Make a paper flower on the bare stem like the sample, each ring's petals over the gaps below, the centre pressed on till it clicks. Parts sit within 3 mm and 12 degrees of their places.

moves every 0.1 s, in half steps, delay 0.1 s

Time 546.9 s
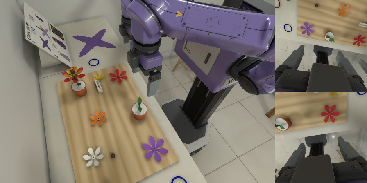C553 R491623402500600500457500590094e508560484 L503597329500600500458500591094e584550306

hold
B500500506
B500500520
L502500499 B500500535
B500500539
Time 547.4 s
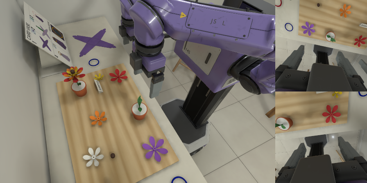C553 R491623397500600500453500588094e505560479 L507597324500600500453500588094e589550306

B500500528
hold
hold
hold
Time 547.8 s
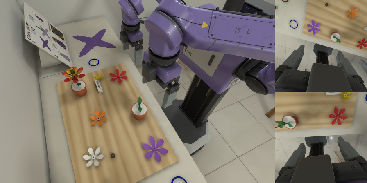C553 R492623391500600500448500586094e501560474 L512597319500600500449500586094e594550305

L498500501
hold
hold
hold
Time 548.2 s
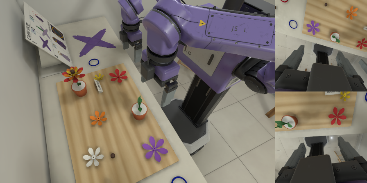C553 R492623391500600500449500586094e501560475 L511597319500600500449500586094e594550305

hold
R487526515500504500460 L504490479
R473554527500508500460 L506480454
R457584541500512500460 L508478429
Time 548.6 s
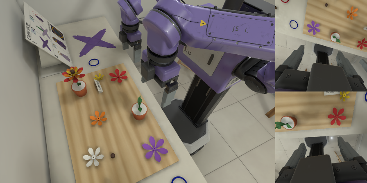C553 R490627394500600500451500587061e500562477 L512596316500600500449500586094e595550305

R450596546500516500462e477552536 L507486422
R447604549500520500500e475560537 L506506438
R450606550500520500500e478560534 L505522461
R451608548500520500500e482556528 L504522483
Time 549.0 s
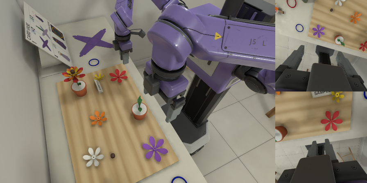C553 R481646402501600500461500592023e496572483 L513596305500600500449500586094e596552301

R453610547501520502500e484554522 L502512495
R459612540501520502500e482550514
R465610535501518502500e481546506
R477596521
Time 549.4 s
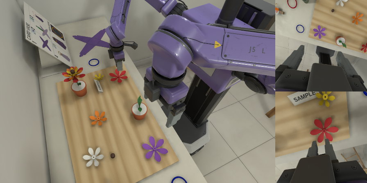C553 R473666410501600500472500596023e492582486 L513597304500600500449500586094e597553300

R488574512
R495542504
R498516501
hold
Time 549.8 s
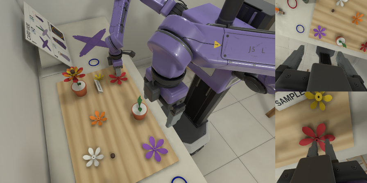C553 R471676412500600500474500597023e490585485 L513597304500600500449500586094e597553300

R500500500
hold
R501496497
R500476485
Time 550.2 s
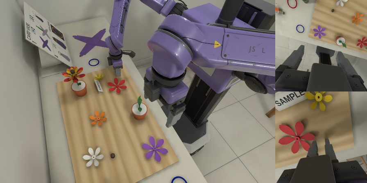C553 R471676412500600500474500597023e490585485 L513597304500600500449500586094e597553300

R499458468500502500500
R498464440
R500490421500502500500e476480425
R501520432499502498500
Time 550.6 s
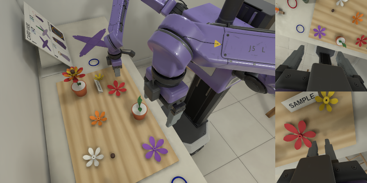C553 R471671402500600500475500597023e488580476 L513597304500600500449500586094e597553300

R499538459
R500532485
R501516497498500501500
hold
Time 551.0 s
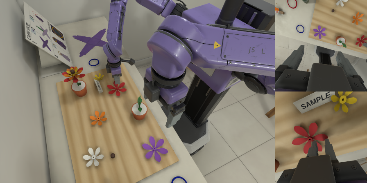C553 R471676397501600500476500597023e485581469 L513597304500600500449500586094e597553300

hold
hold
R499484492
R499472478
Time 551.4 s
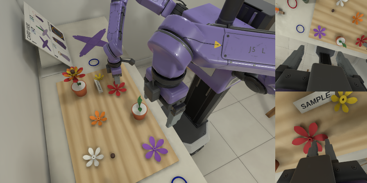C553 R471676397500600500476500597023e486581470 L513597304500600500449500586094e597553300

R498476461
R498494451
R499514459
R500526474e489512470
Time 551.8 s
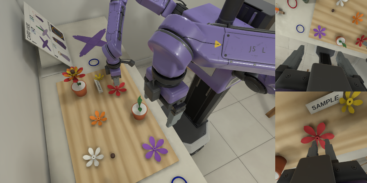C553 R471673389500600500476500597023e485579462 L513597304500600500449500586094e597553300

R500520491e493512488
R501510497e497508497
Re500500500
R500500500
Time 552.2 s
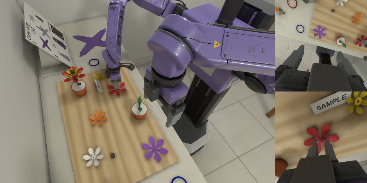C553 R471676388500600500476500597023e484581460 L513597304500600500449500586094e597553300

hold
R500502500
R501510502501500502500
R501520502
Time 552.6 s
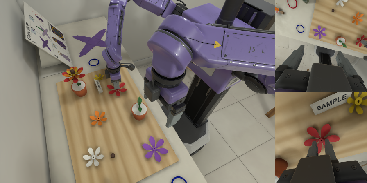C553 R471677388500600500476500597023e484580460 L513597304500600500449500586094e597553300

R500524500
R500524500
R498518501
R500512500
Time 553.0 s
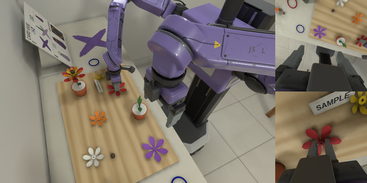C553 R471681388499600500476500597023e483582458 L513597304500600500449500586094e597553300

R500506500
hold
hold
R500500500500500500497
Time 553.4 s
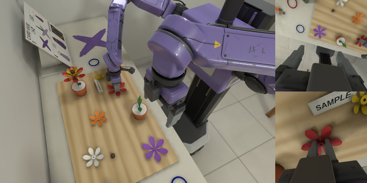C553 R471682388499600500476500597023e483582458 L513597304500600500449500586094e597553300

hold
R500500500500500500497
hold
R500500500500500500497
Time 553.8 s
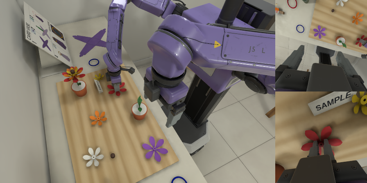C553 R471682388499600500476500597017e483582458 L513597304500600500449500586094e597553300

hold
R500500500500500500497
hold
R502494499e500504504
R504470498500498500500e505492511
R508438492500494500500e511478515
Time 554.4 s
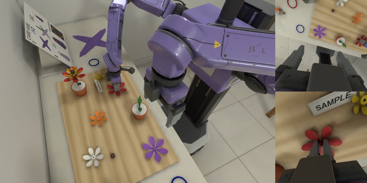C553 R471681388500600500476500597015e483582459 L513597304500600500449500586094e597553300

R515408480500486500500e517462508
R525394467500480500500e519458498
R534392457500476500500e520456487
R538394448502474499500e520456476
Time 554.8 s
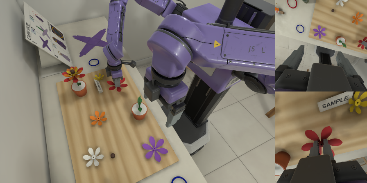C553 R474665384499600500467500594015e486575460 L513597304500600500449500586094e596553300

R544400441502474499500e520458465
R549404437502474499500e520460456
R553412431500474500500e520464450 L500500500
R557420425500474500500e523468442
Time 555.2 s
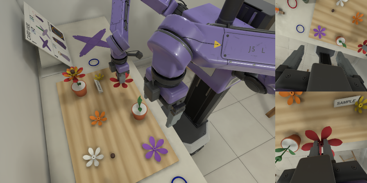C553 R482646373499600501452499587015e490567452 L513597304500600500449500586094e596553300

R560432419499474498500e523474433
R565444415499474498500e524480424
R568464411500476500500e523488418
R567488414500480500500e522498416
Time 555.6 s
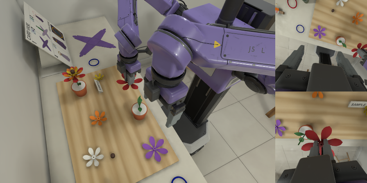C553 R492635360500600500439500579015e493564442 L513597304500600500449500586094e596553300

R550516434500488500500
R528534459
R511530484
R503516497
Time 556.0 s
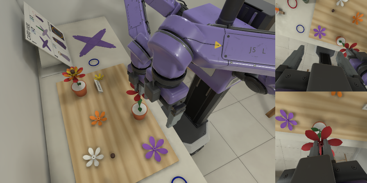C553 R502637347499600501432499573015e497564428 L513597304500600500449500586094e596553300

hold
hold
R500500500
hold
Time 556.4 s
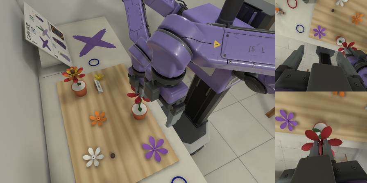C553 R502638347499600501432499573015e497565428 L513597304500600500449500586094e596553300

R497504499
R497506499497498499500
R497508499
R500508500
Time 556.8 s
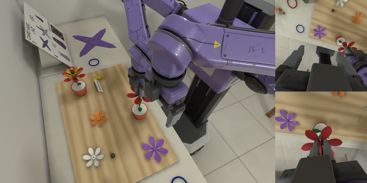C553 R502638347500600500432500573015e496565429 L513597304500600500449500586094e596553300

R500510500
R500510500
R500512500
R500512500
